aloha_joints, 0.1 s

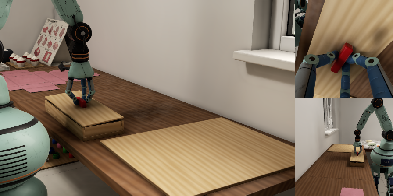R joints 82 21 134 19 25 -6, 38 -351 919, 2 -1 -100, -4 -100 1, 11, tips 0 -20 146, 6 8 142, -5 9 142. Torso joints 291. Base. Camera -1316 234 1325, 81 -52 -26, -54 -84 0
[1.427, 0.369, 2.331, 0.324, 0.434, -0.111, 0.08, 0.000, -0.020, 0.146, 0.006, 0.008, 0.142, -0.005, 0.009, 0.142, 0.291, 0.000, 0.000, 0.000]

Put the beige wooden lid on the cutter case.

[1.430, 0.379, 2.318, 0.292, 0.463, -0.085, 0.00, 0.000, 0.005, 0.133, -0.009, -0.006, 0.128, 0.010, -0.006, 0.128, 0.291, 0.000, 0.000, 0.000]
